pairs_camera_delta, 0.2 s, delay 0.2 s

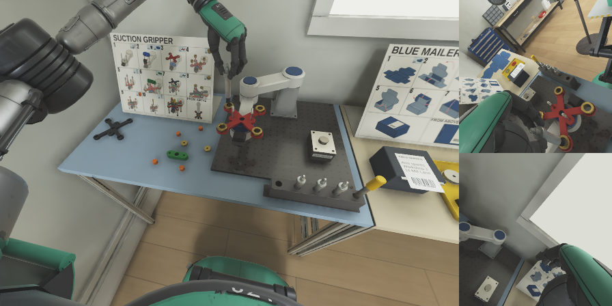R 289 -245 155, 3 60 80, 19 -79 59, 96, tips 15 -12 123, 21 106 124, 4 106 125, -13 107 122, -28 104 102. L -5 -213 442, 4 60 80, -85 -40 34, 13, tips 15 -31 124, 24 -60 126, 6 -59 125, -11 -43 56, -22 -42 51. Base. Head 11 45. Camera 481, -3 -60 -80

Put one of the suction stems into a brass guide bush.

R: position x=+0 y=+0 z=+0 | L: position x=+2 y=+11 z=+12 rotation rx=+0.0 ry=+0.5 rz=-0.3 grip=-13 thumb thumb_x=+1 thumb_y=-11 thumb_z=-3 index index_x=-1 index_y=+6 index_z=-2 middle middle_x=+0 middle_y=+5 middle_z=-2 ring ring_x=+0 ring_y=+0 ring_z=+0 little little_x=+0 little_y=+0 little_z=+0
